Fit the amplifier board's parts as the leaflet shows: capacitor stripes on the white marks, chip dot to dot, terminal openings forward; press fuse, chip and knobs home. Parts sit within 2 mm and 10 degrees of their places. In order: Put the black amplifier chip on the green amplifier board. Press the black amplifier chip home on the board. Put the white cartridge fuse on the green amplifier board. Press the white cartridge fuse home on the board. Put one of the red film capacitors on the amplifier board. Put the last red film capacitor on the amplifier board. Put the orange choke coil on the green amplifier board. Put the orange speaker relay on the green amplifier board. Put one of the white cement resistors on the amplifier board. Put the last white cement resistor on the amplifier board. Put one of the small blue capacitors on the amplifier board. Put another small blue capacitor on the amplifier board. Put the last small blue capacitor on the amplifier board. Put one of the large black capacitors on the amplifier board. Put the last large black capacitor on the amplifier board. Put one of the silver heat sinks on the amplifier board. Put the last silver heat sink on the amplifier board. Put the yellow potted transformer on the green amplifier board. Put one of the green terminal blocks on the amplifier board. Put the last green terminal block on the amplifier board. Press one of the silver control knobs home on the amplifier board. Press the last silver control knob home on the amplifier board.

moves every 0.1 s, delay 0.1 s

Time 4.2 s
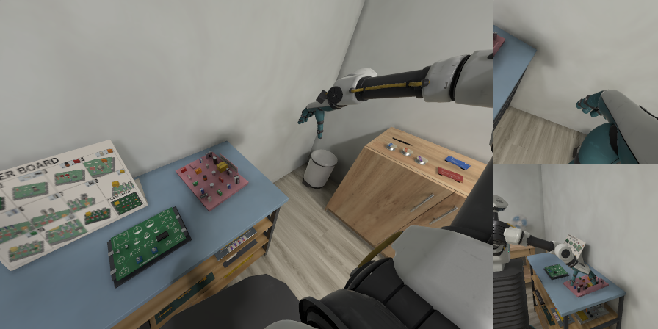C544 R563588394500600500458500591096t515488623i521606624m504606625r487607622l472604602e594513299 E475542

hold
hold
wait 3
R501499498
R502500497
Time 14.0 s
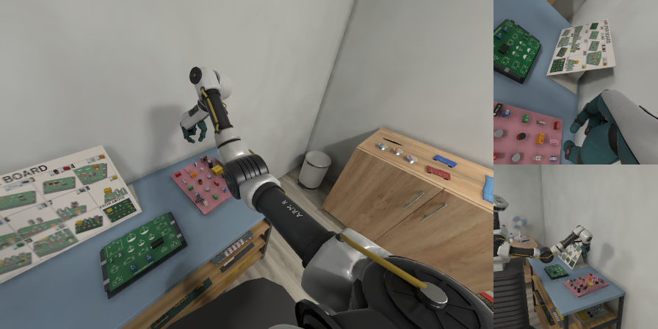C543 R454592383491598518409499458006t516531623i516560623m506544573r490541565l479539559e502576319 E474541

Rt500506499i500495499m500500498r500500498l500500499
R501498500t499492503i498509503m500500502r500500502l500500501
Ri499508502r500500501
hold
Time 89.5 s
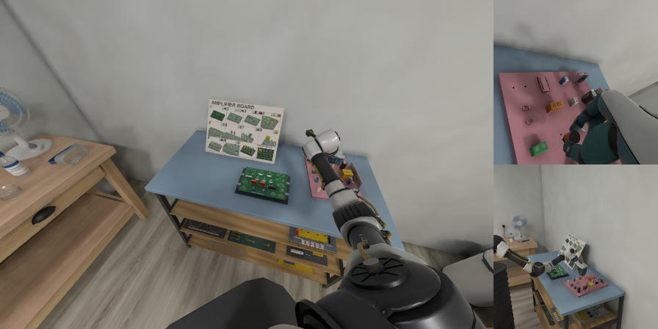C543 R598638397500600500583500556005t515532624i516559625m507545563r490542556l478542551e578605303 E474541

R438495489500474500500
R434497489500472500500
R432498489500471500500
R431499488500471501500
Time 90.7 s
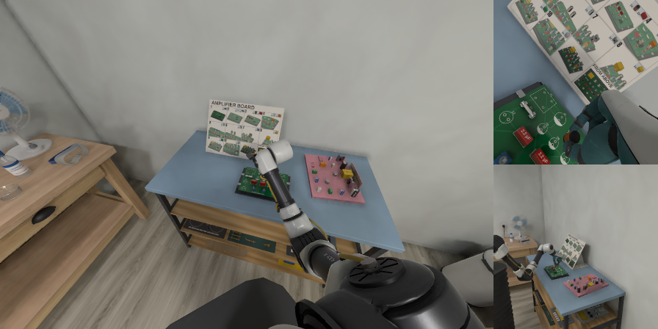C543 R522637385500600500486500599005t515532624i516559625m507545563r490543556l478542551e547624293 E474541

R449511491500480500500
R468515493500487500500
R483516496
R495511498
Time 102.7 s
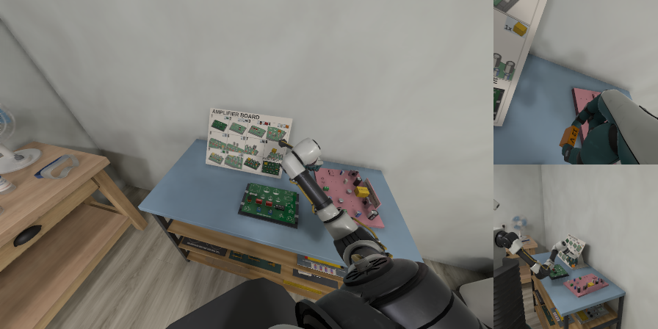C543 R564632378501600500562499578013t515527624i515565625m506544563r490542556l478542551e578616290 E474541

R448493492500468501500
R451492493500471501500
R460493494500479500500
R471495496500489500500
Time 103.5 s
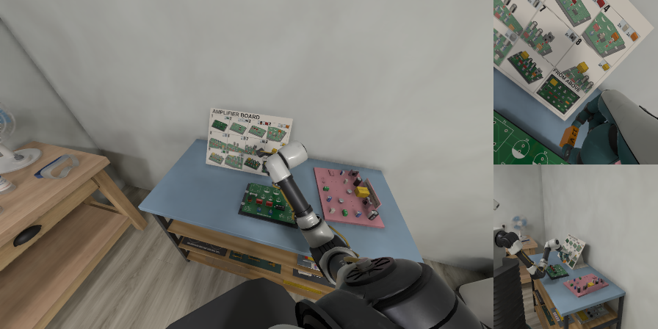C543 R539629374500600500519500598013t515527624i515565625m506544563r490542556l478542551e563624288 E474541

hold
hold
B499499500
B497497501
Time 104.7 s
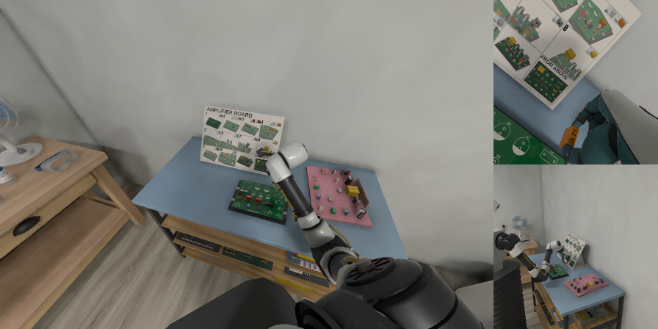C543 R540629374500600500519500598013t515527624i515565625m506544563r490542556l478542551e562624288 E474541

B469468511
B467466511
B466464512
B465463512
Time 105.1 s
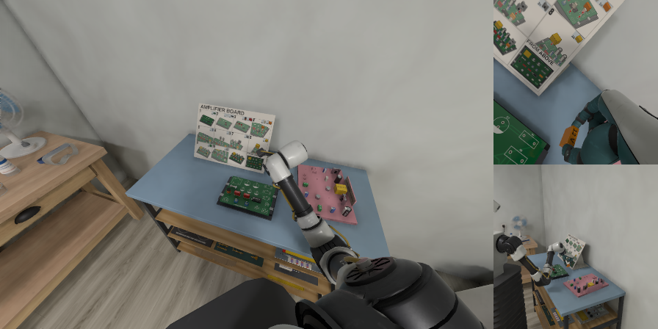C543 R539629374500600500519500598013t515527624i515565625m506544563r490542556l478542551e561624289 E474541

B464463513
B464463513
B464463513
B465464512
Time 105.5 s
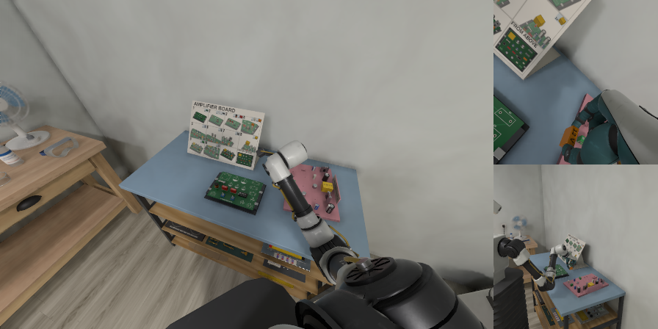C543 R539629374500600500519500598013t515527624i515565625m506544563r490542556l478542551e560624289 E474541

B466464512
B468466512
B469468511
B471470510
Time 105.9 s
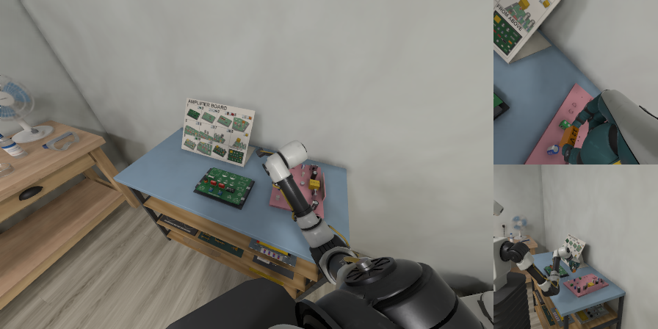C543 R539629374500600500519500598013t515527624i515565625m506544563r490542556l478542551e560624289 E474541

B473472509
B476475508
B480479507
B483482507
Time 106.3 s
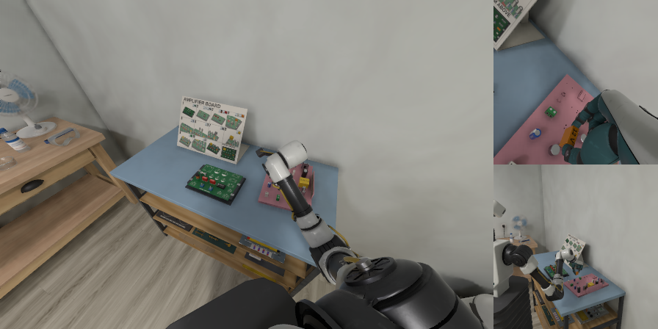C543 R539629374500600500519500598013t515527624i515565625m506544563r490542556l478542551e560624289 E474541

B486486505
B490490504
B494494502
hold
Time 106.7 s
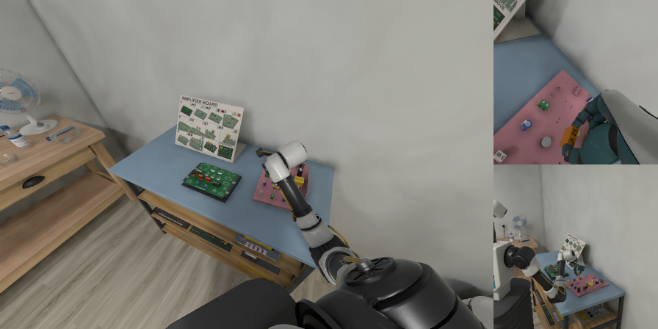C543 R539629374500600500519500598013t515527624i515565625m506544563r490542556l478542551e561624288 E474541

hold
hold
R490500501500497500500
R481501501500492500500
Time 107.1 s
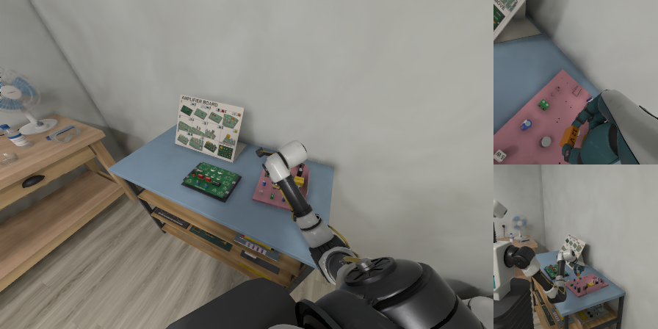C543 R539629374500600500519500598013t515527624i515565625m506544563r490542556l478542551e562624288 E474541

R467502502500483500500
R458503502500475500500
R452504503500470500500
R451505503500468500500
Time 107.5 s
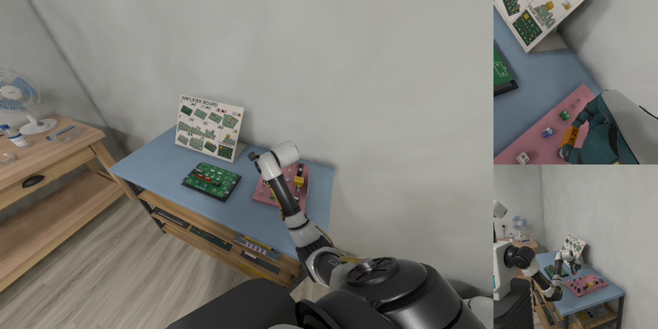C543 R526631375500600500494500600013t515527624i515565625m506544563r490542556l478542551e553626289 E474541

R451504503501469500500
R451504503501469501500
R451505503500469501500
R452505503500469500500
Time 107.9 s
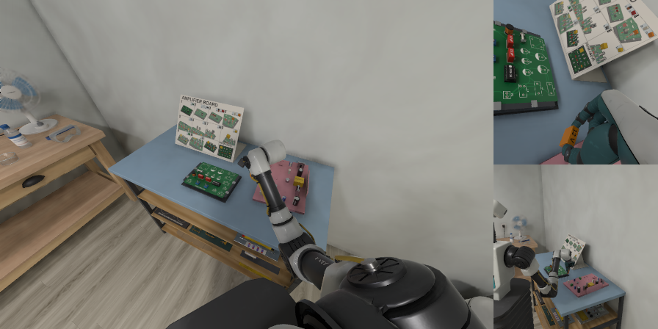C543 R507633377500600500453500588013t515527624i515565625m506544563r490542556l478542551e541626291 E474541

R452507503500469500500
R452508503501469500500
R454511503501469501500
R459513502500472501500
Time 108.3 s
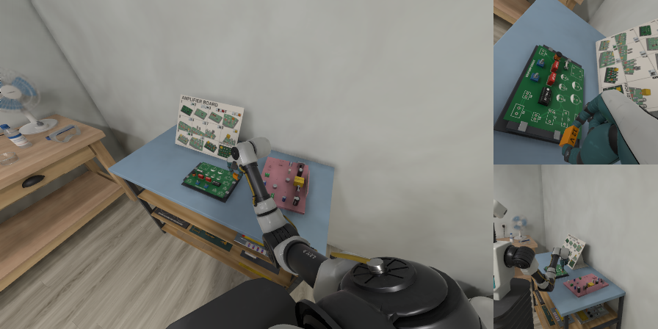C543 R488637378501600500421501561013t515527624i515565625m506544563r490542556l478542551e529622296 E474541

R472515501500481501500
R485513500501491500500
R494509499
R497504498
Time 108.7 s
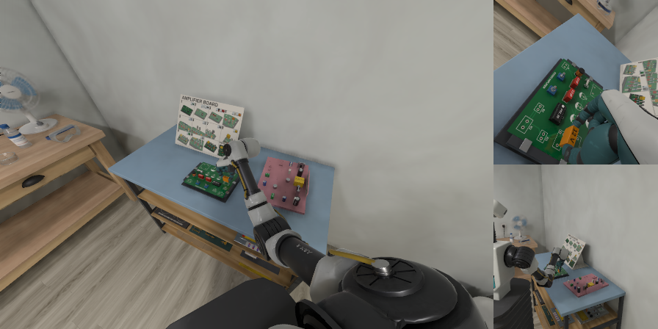C543 R479643379500600500409500542013t515527624i515565625m506544563r490542556l478542551e522618299 E474541

hold
R500499499500500500500
R500498499
hold
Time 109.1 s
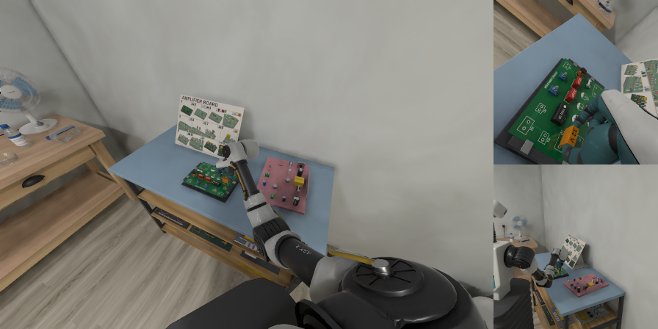C543 R478644379500600500409500542013t515527624i515565625m506544563r490542556l478542551e522618298 E474541

hold
R500498498
R500499497499500500500
R500500497
R500501498
R500502499
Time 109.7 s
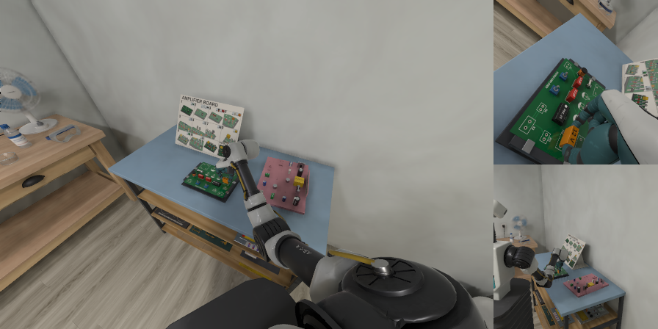C543 R478644379500600499409501542013t515527624i515565625m506544563r490542556l478542551e522618298 E474541

R500502499
R500503499
R500504499
hold
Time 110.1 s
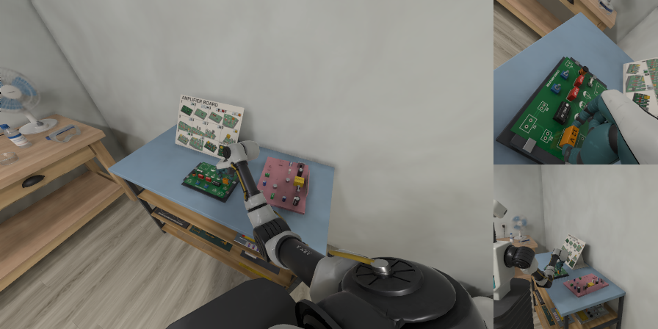C543 R478645379500600499409500542013t515527624i515565625m506544563r490542556l478542551e522618298 E474541

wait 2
Rt500507498i501493498
Rt500499500i500499500
Rt500498500i500502500
Rt500496500i500504500
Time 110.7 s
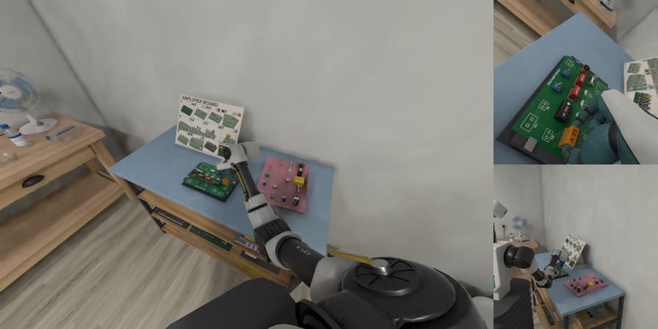C543 R479647379500600499409500542015t515526624i515566625m506544563r490542556l478542551e522619298 E474541

Ri500504500
Ri500504500m500500501
Rm500499505r500498503l500499501
Rm500498507r500498506l501498505
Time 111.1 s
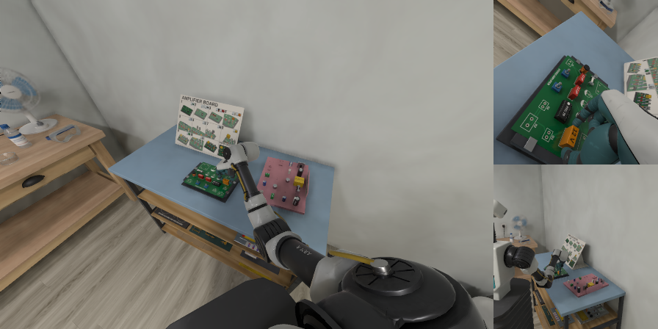C543 R479647379500600499409501542020t515522624i515571625m506544563r490542556l478542551e522619298 E474541

Rm500499507r500498505l500498504
R499497499m500500506l501498504
R500492499m500501504r500500502l501499503
R501484499r500500502
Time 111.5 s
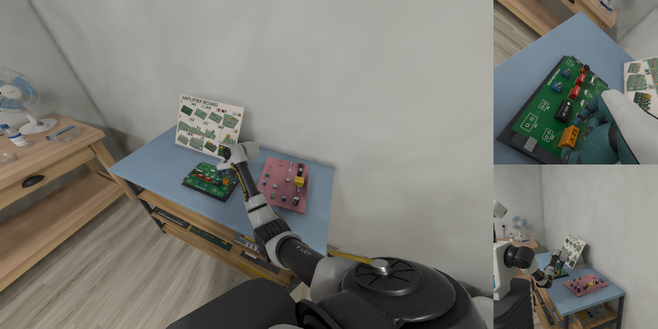C543 R479647379500600499409501542021t515522624i515572625m506543571r490540562l478539555e522619298 E474541

R512478502501505500500r500500502l500500502
R529477506500515500500m500500501r500500502
R546482510500524500500r500500502l500500501
R555489513500529500500l500500501
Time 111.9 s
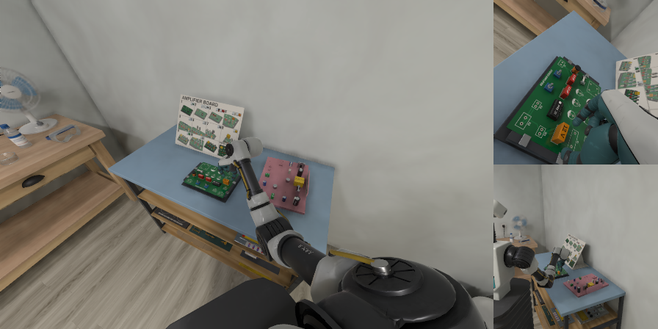C543 R483640380500600500413500549021t515522624i515572625m507543574r490540564l479539558e525619299 E474541

R559495514500531500500
R559497514500532500500
R559498514500533499500
R558499513500532499500
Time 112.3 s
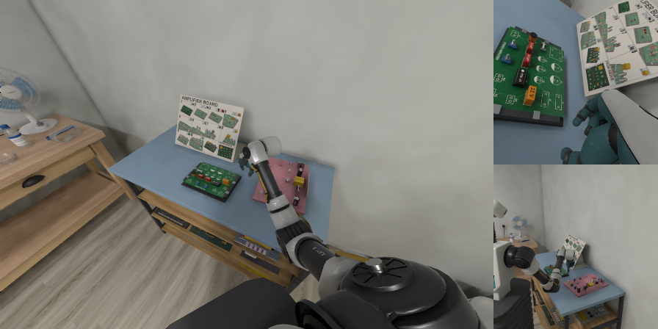C543 R505637386499600499439500579021t515522624i515572625m507543574r490540566l479539559e541621298 E474541

R559498514501532499500
R560498514501533499500
R559498514501532500500
R558500513500532500500
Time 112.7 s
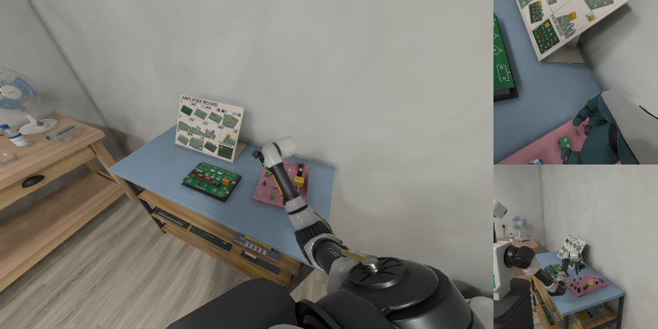C543 R529637392500600500479500598021t515522624i515572625m507543574r490540566l479539559e554620297 E474541

R555501513500530499500
R552503512500529499500
R542505510500522499500
R529509506500513499500
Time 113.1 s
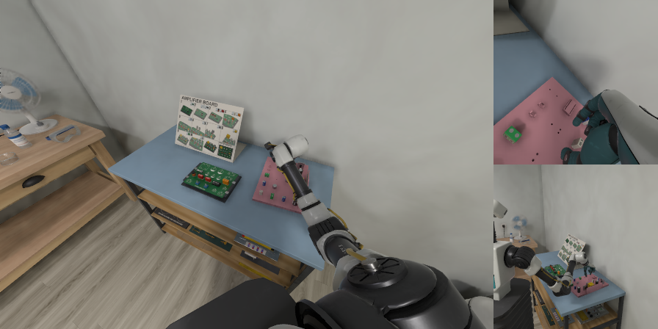C543 R550639397500600500520500598021t515522624i515572625m507543574r490540566l479539559e562617299 E474541

R515508503
hold
R500499499501500500500
hold
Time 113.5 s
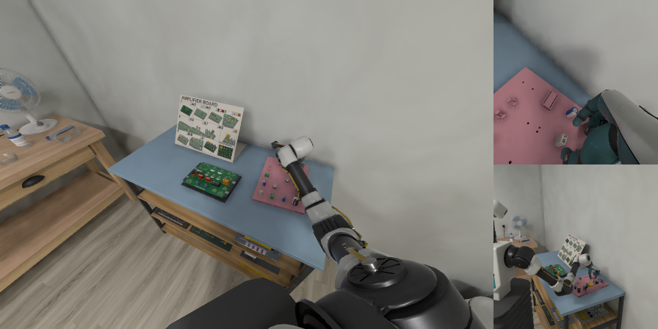C543 R559642399500600499531500595021t515522624i515572625m507543574r490540566l479539559e565615299 E474541

hold
R499502499t500504500i500495500
R499507498
R499510498i500495500
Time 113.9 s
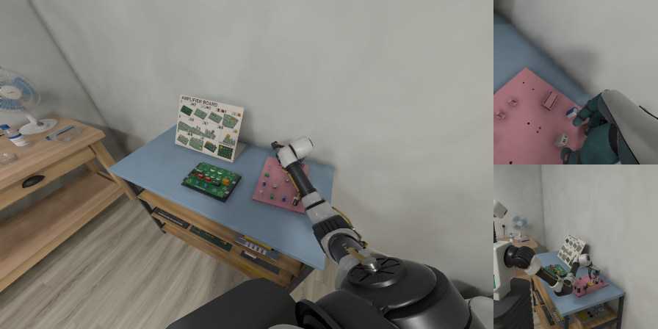C543 R558642400500600500531500595020t515523624i515571625m507543574r490540566l479539559e565616299 E474541

R499510498t500499500i500499500
R499510499t501503500i501495499m500500499
R500509498t500502500i500499500m499500500
R500505499t500503499i500496499
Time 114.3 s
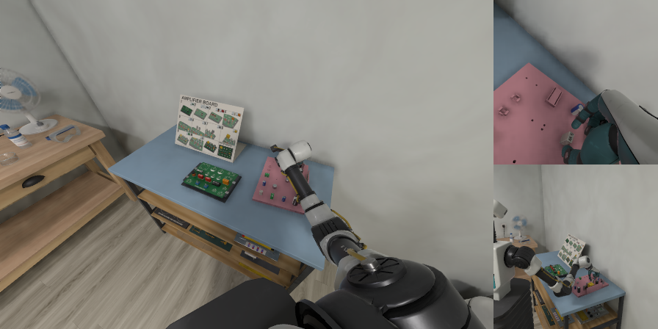C543 R558647399500600500531500595015t515525624i515566625m507543574r490540566l479539559e564617298 E474541

Rt500501500i500501500m500500501
R499498499t500503499i500497499m500501500
Rt501508499i501493498m500500497r500501498l501501498
Rt501512497i502488497r500500497l501501497
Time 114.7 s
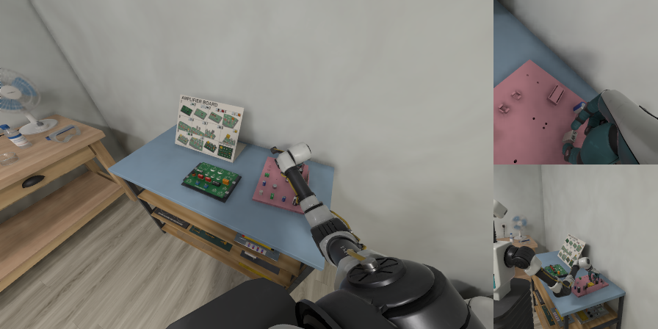C543 R558649399500600500531500595011t515528623i516565625m506543574r490540566l479539559e564617298 E474541

Rt499500501i499500501m500500501r500500501l500500501
Rt499497501i499504501
Rt500503500i500498500m500500501r500500501l500500501
Rt501511497i501490497m500500497r500500497l501500497
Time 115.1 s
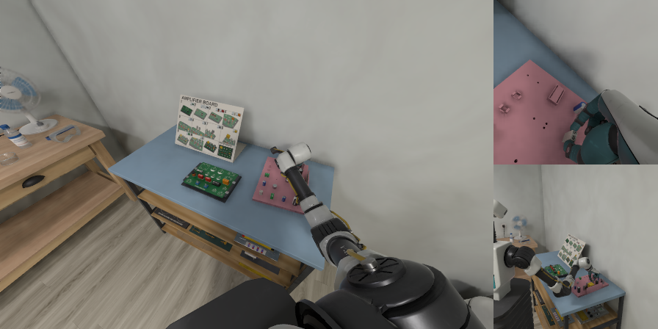C543 R558649399500600500531500595006t515531624i516562625m506543573r490540565l479539559e564617298 E474541

R499493498t501512497i501488497
R498483498t501511497m500500497r500500497l501500497
R490472496500495500500t501511497i502490497m500500497r500500497l501500498
R477467492500487500500t501511497i502489496m500500497l500500498
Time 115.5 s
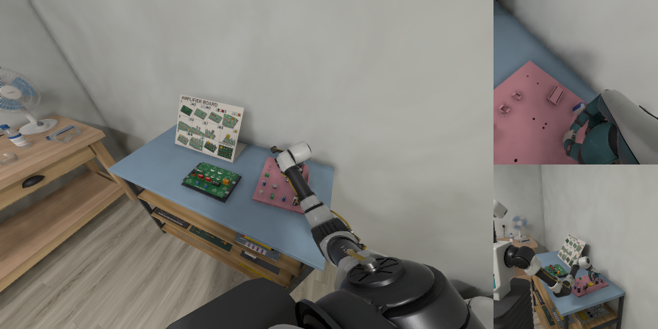C543 R558647399500600500531500595002t515534623i516559625m506543570r490540562l479539556e564617298 E474541

R462471486500479500500t501512497m500500497r500500497l500500498
R450478481500473500500i502488496m500500497l500500498
R441486478500469500500m500500497r500501497l500501498
R436493477499467500500
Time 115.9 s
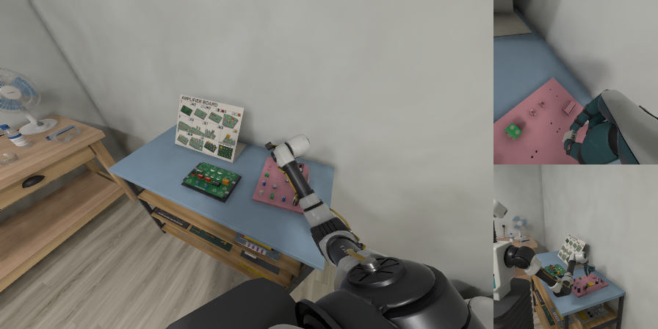C543 R545636395500600500507500600002t515534624i516559624m506544566r491540559l479539553e563617298 E474541

R432496476499466501500m500501498l500501499
R431498476499465501500m500501498r499501499l500501499
R432498476500466501500
R432498475500465500500
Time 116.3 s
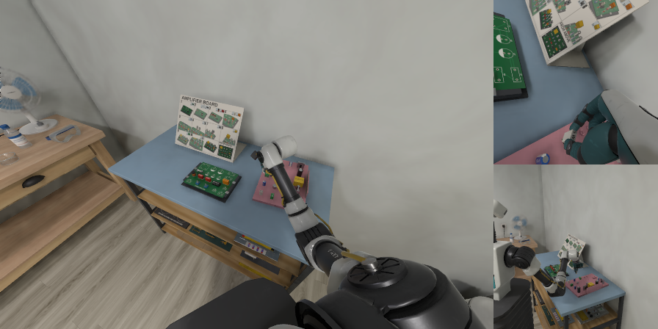C543 R520635386500600500463501593002t515535624i517559625m506544564r490541557l479540552e551622296 E474541

R434499476500466500500r500501499l500501499
R435501477500467501500
R441506479500470501500
R448511480500473501500
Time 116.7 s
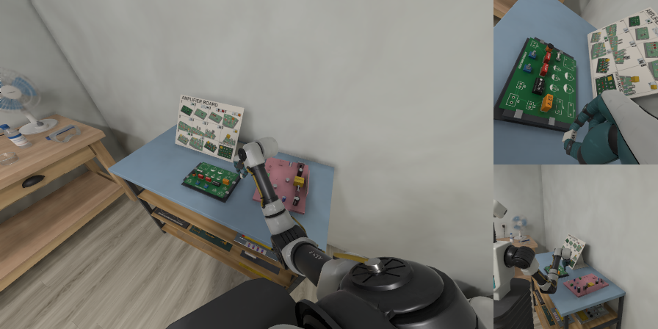C543 R495635377501600500426500567003t515535624i517559625m506545563r490542556l478542551e533623295 E474541

R460515485500479500500
R475517490500488500500
R489514495500495500500
R496508497
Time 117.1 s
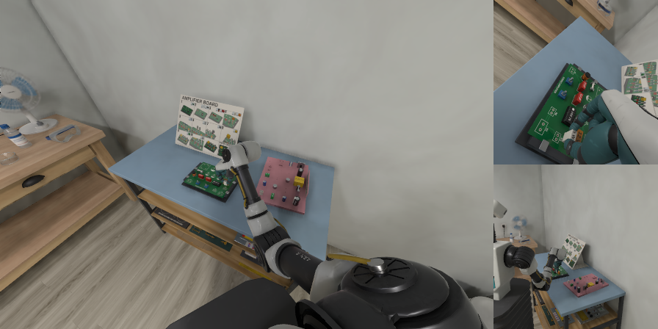C543 R479641371501600500410500543003t515535624i517559625m506545563r490542556l478542551e522622293 E474541

R499503498
hold
R500499499
hold
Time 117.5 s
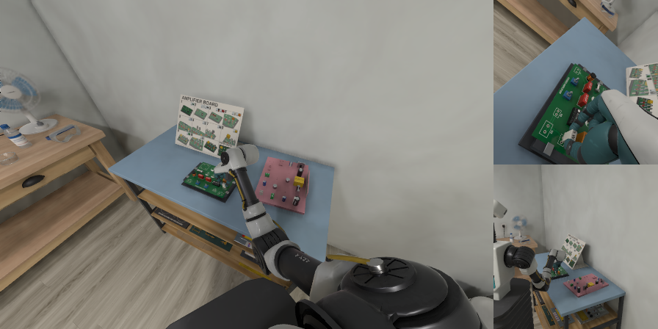C543 R478644371500600500409500542003t515535624i517559625m506545563r490542556l478542551e521622292 E474541

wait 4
R500498499
hold
hold
R500499499500503501500
R500500499500505501500
R500501498
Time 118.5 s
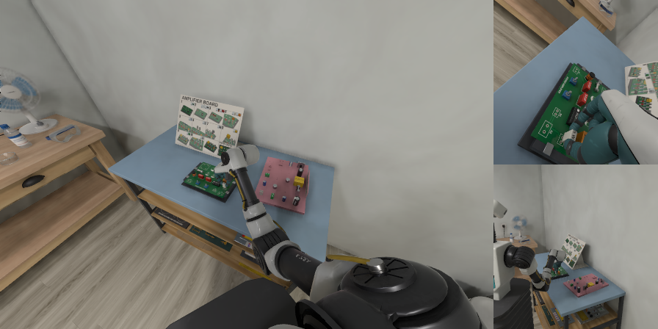C543 R478644371499600500410500544003t515535624i517559625m506545563r490542556l478542551e521622292 E474541

R500501498501502500500
R499502499
R499503499
R499504499
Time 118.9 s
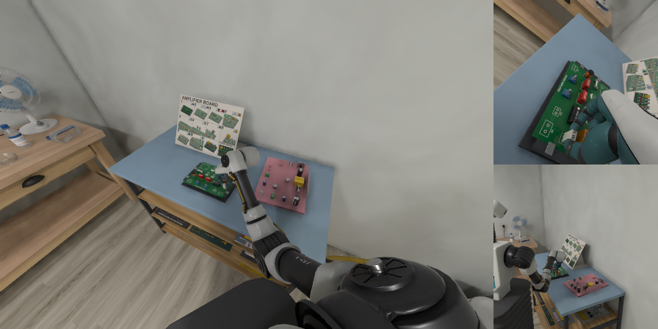C543 R478645371499600500411499546003t515535624i517559625m506545563r490542556l478542551e521623291 E474541

R500504498
hold
R500500499t502512496i501489496r500501500
hold
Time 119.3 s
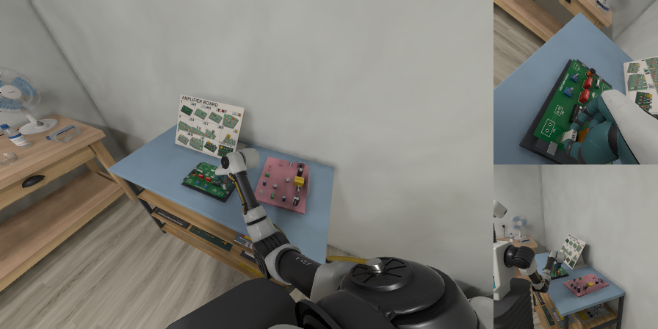C543 R478646371499600501411499546003t515535624i516559625m506545563r490542556l478542551e522624290 E474541

hold
hold
Rt501506498i501494498
R500499499t499500500i501500500
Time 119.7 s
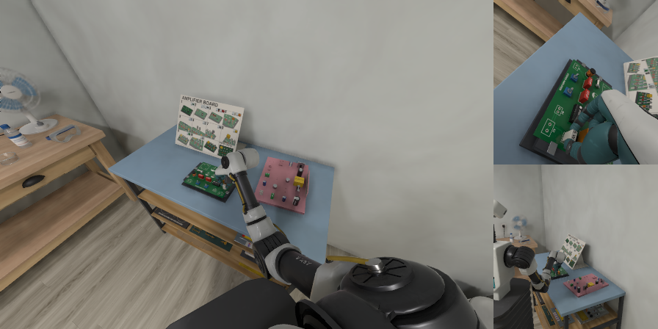C543 R478647371499600501411499546002t515535624i516559625m506545563r490543556l478542550e522624290 E474541

Rt500498500i500502500
Rt500496500i500504500
hold
Rt500497500m500500501
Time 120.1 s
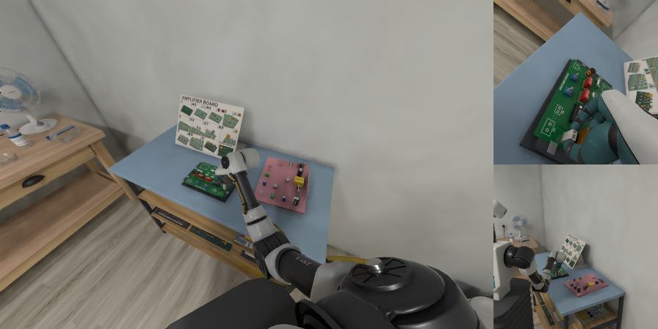C543 R478647371499600500411499546007t515531624i516563625m506545563r490543556l478542550e522624290 E474541

Rt500497500i499501500m500499505r500500503l500499501
Ri499502500m500498507r500499504l501498505
Ri499502501m500499506r500498507l500498504
R499497499l501499506
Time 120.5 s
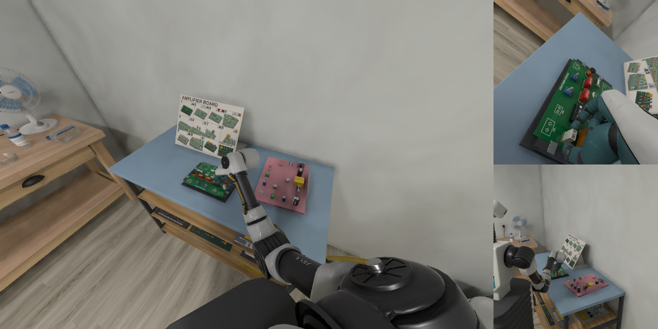C543 R478647371499600500411499546011t515528624i515565625m506543568r490542559l478540553e522624290 E474541

R499493499m500500502r500500503
R500484498m500500502r500500502l501500504
R508477497500499500500m500500502r500500502l500500502
R522472496500497500500m500500502
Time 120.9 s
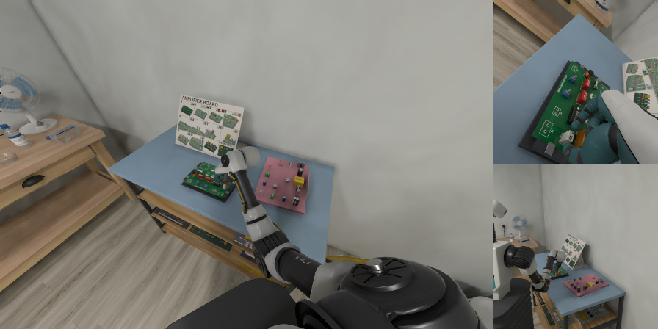C543 R478643371499600500411499546012t515528624i515567626m507543571r490541564l479539559e521623290 E474541

R540477494500495500500m500500502r500499501
R554486491500494500500m500501502r500499501
R560496489499493499500
R559500490499493499500
